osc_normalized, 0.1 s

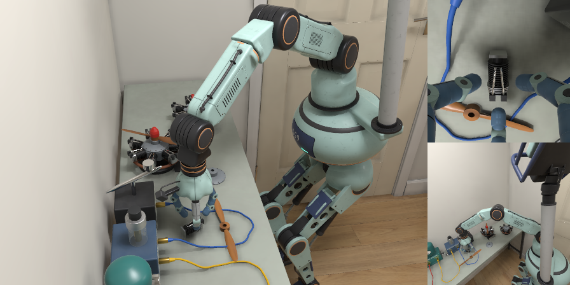R 532 314 845, -1 0 -100, -25 -97 0, 44, tips 0 -30 146, 26 15 146, -26 15 147. Base. Camera 762 1075 1618, -28 -77 -57, -94 35 0

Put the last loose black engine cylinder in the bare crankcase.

[0.001, 0.004, -0.051, 0.000, 0.000, 0.000, 0.36, 0.000, 0.000, 0.000, 0.000, 0.000, 0.000, 0.000, 0.000, 0.000, 0.000, 0.000, 0.000]
